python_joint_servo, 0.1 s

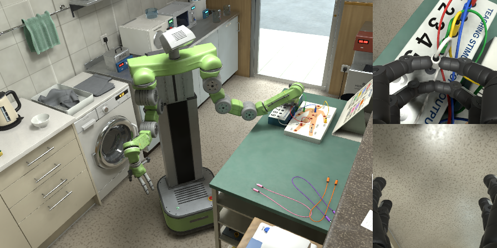R joints 26 -36 94 57 113 157 58, 397 -341 818, -2 3 -100, 87 48 0, 126, tips 18 -74 147, 18 74 147, -18 74 147, -18 -74 147. L joints 73 21 34 66 14 -146 -144, 74 728 880, -62 21 -76, 33 95 0, 6, tips 18 11 131, 18 -11 131, -18 -5 132, -18 5 132. Torso joints 584. Base. Camera 1749 -349 2111, -80 18 -57, 28 96 -9
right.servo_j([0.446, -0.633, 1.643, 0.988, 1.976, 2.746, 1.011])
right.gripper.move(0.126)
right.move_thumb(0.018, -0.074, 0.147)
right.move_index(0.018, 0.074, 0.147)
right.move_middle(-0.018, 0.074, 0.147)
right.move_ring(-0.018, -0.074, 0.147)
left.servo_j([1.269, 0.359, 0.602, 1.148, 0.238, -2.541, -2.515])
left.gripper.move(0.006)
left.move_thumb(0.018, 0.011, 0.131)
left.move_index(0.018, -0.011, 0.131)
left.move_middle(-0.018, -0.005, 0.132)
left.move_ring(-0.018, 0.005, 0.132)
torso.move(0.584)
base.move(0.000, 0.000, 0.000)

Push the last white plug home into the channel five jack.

left.servo_j([1.280, 0.323, 0.625, 1.182, 0.249, -2.559, -2.525])
left.gripper.move(0.000)
left.move_thumb(0.018, 0.001, 0.125)
left.move_index(0.018, 0.006, 0.121)
left.move_middle(-0.018, 0.012, 0.120)
left.move_ring(-0.018, -0.013, 0.120)
